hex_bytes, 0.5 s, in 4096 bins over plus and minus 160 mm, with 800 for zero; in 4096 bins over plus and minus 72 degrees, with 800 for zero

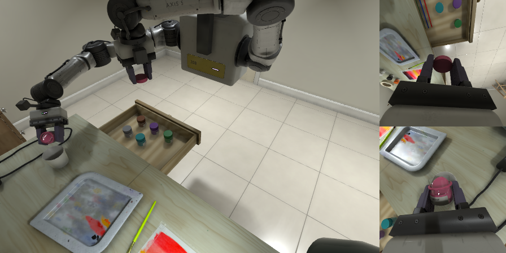R -465 484 440, 20 57 -79, -97 0 -24, 39. L -149 295 525, 0 100 0, 85 0 52, 38. Base. Camera 661, 0 69 72, 100 0 0

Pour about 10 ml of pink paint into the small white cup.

7C28038198015FB7FFB07800800800800800800FFE800800800
